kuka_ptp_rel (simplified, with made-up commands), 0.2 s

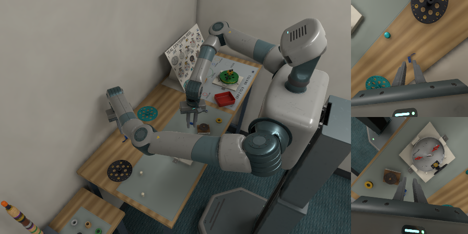R joints 89 26 -115 121 -105 69 -29, 463 -90 79, 0 1 -100, 79 61 1, 23. L joints 69 9 -69 47 64 -89 0, 771 109 64, -1 0 -100, 57 82 -1, 23. Torso joints 835. Base. Camera 85 754 1139, 33 -59 -73, -87 -49 -1

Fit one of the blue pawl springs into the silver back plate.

R: PTP_REL {A1 1.59, A2 1.72, A3 -3.05, A4 -0.29, A5 -0.15, A6 -2.56, A7 -20.88}
L: PTP_REL {A1 -0.05, A2 -0.23, A3 -0.87, A4 -1.05, A5 0.82, A6 1.33, A7 0.25}
SET_torso({t1 2.0})
